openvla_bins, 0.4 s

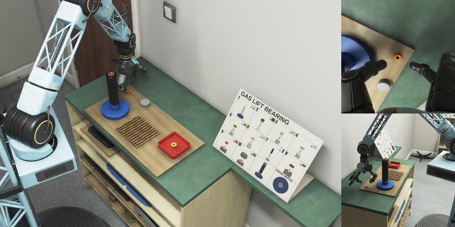R -215 -145 2184, 0 72 69, 43 -62 65, 56, tips 0 -41 164, 30 116 165, 0 39 166, -30 125 157. Camera 2269, 0 -72 -69

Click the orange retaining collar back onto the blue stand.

128 129 130 128 128 128 92 128 129 126 128 130 126 128 127 126 128 128 128
